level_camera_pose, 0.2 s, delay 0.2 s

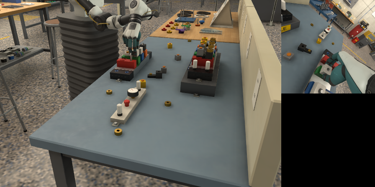R -31 384 1202, 1 100 0, -31 1 -95, 24, tips 15 26 124, 24 65 125, 6 66 125, -10 43 56, -22 41 51. Base. Camera 479, 0 46 89, 100 1 0
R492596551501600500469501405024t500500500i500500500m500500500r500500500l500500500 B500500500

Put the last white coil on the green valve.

R492597551501600501462501408010t503527491i498486496m500487495
